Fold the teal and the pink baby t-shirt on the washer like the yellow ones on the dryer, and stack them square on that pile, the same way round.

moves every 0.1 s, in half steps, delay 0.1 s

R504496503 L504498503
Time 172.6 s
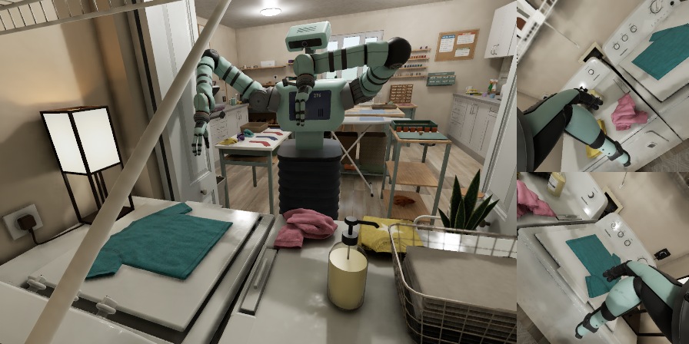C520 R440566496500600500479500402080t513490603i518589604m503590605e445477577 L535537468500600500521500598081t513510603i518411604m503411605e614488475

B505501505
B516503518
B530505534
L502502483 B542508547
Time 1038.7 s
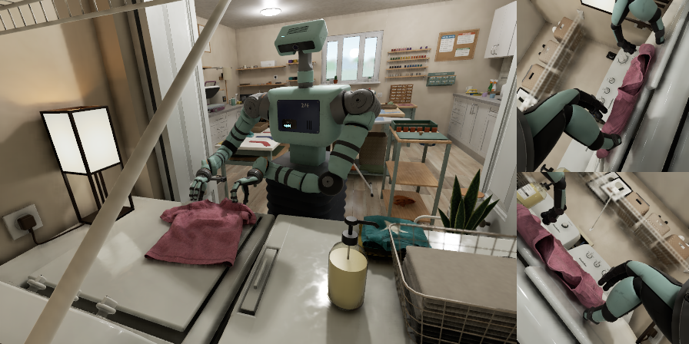C520 R435607466485572432493431428044t513508605i518566606m503565606e456587583 L477607456485572432557562554041t513488604i518435605m503435605e561594459

R508474504509500499500 L511474505509500499500t500499500e495494493
R509472503509500499500t499504500 L509472503509500499500e493494490
R511468502509500499500 L510470500509500499500e493492490
R509468499508500497500 L509468499509500499500e494494492
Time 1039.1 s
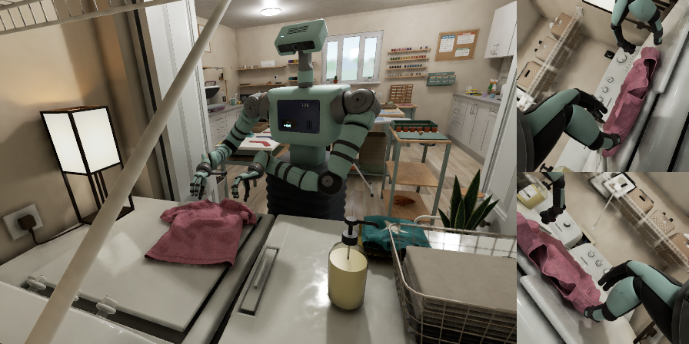C520 R436602467486577437492436423041t513512605i518566606m503565606e456587584 L478603458486577437558558558040t513487604i518435605m503435605e560593458

R508470494509500496500 L509470496509500496500e495494493
R509472492510500498500 L509472492509502496500
R508470487510500500500 L508472487510502498500
R507472483509500499500 L507472483510500498500
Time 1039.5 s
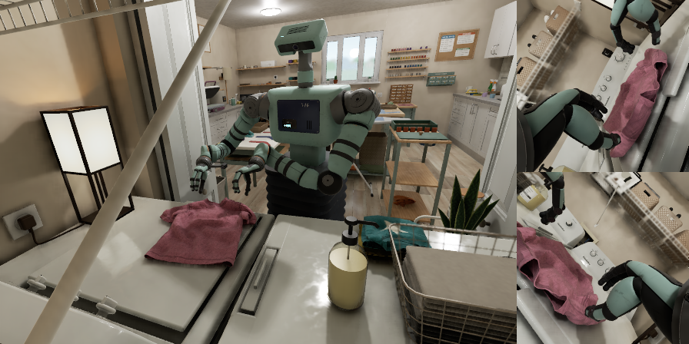C520 R438597466488581443490442419040t512513605i518566606m503565606e454586581 L480597457487581443560552561040t513487604i518435605m503435605e560592456

R506472481509500499500 L508474480508500497500
R505474479509500499500 L507474478506502498500
R507476478508500497500 L505476479506502498500
R507476478508500497500 L505478479506500498500
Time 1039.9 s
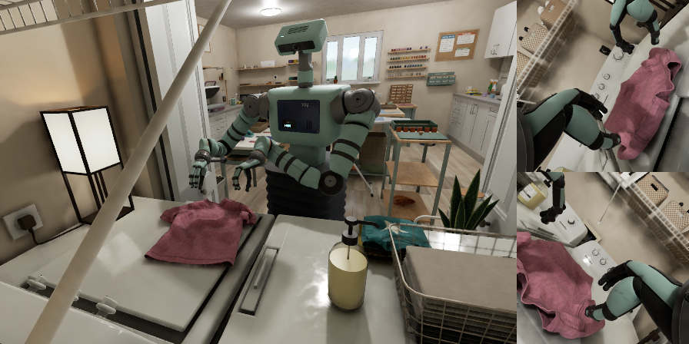C520 R438591462489585449490448415040t512513605i518566606m503565606e449586574 L481591453488585449561546564040t513487604i518435605m503435605e560592454

R506478481506500498500 L506478481506500498500
R505480482504500499500 L505480482506502498500
R505484487503500501500 L504486488
R504490495 L504492495
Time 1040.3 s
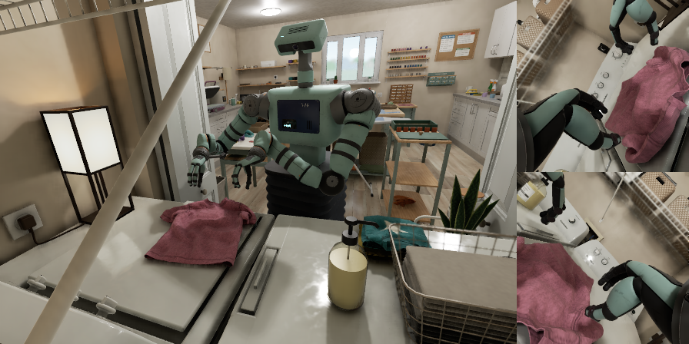C520 R439588458490588453489452413040t512513605i518566606m503565606e445584568 L481588448489588454563542566040t513487604i518435605m503435605e560591452

hold
hold
hold
Re513516491
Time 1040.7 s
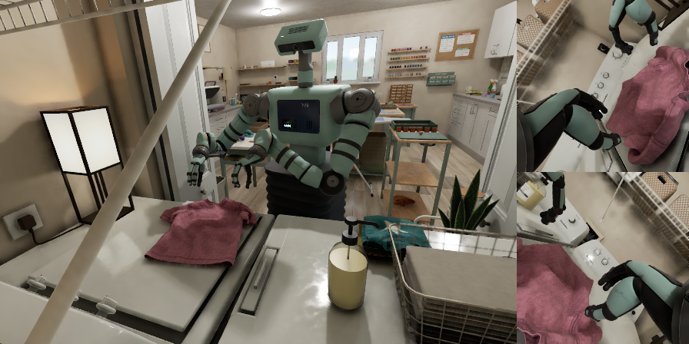C520 R439587457490588454489453413040t512513605i518566606m503565606e444584566 L481587448489588454563542566040t513487604i518435605m503435605e560591452

Re532534483
Re546542475
R504496499e550544470
Re539532475
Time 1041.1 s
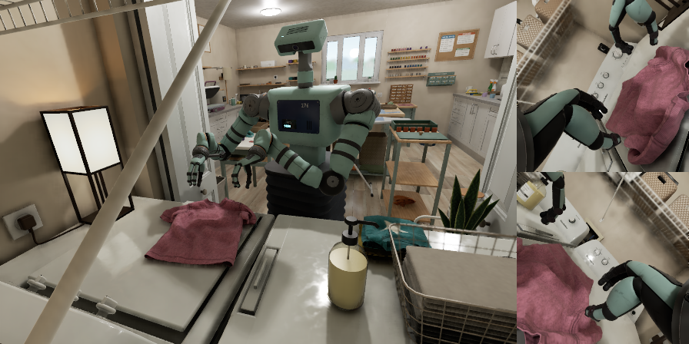C520 R439587457490588454489453413040t512513605i518566606m503565606e450590563 L481587448489588454563542566040t513487604i518435605m503435605e560591452

hold
L503496501
hold
hold
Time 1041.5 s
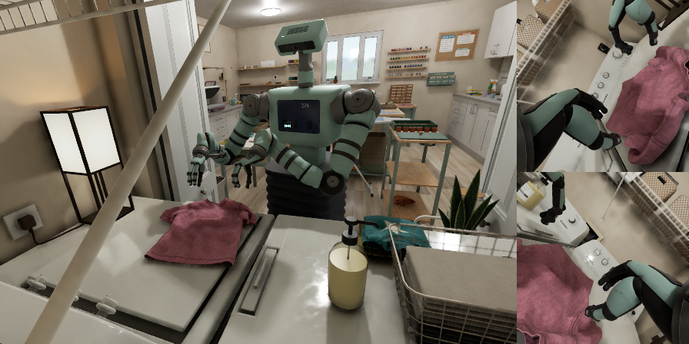C520 R439587457490588454489453413040t512513605i518566606m503565606e455594561 L481587448489588454563542566040t513487604i518435605m503435605e560591452

R503498501502500499500t500501500i500499500m500499500 Lm500501500
R497500499504498499500t500504499i500497499 L504500499502500499500t500498500i500501500
R492502498t501510498i500494499m500497499 L506502498506502498500t500490499i500506499m500503499
R489502498506498501500t500503500i500498500m500498500 L507504495509504499500t500499500i500501500m500501500e508498487
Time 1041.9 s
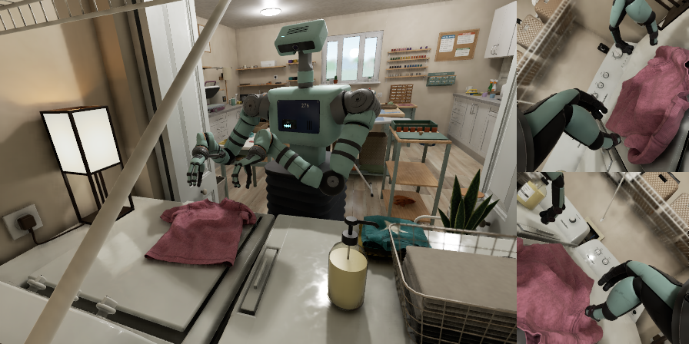C520 R439587457491589455489454412038t513514605i518564605m503565606e454593560 L482587448490588454563541566039t513487604i518435605m503435605e560591452

R488504496507498500500t500498500i500501500m500499500 L508506494509504499500t500491498i500506499m500504499
R484506494509498499500 L508506494509504499500t500502500i500500501m500501500
R482506495509496499500i500501500 L508506494510506498500
R479508495510496500500 L510508493510508498500
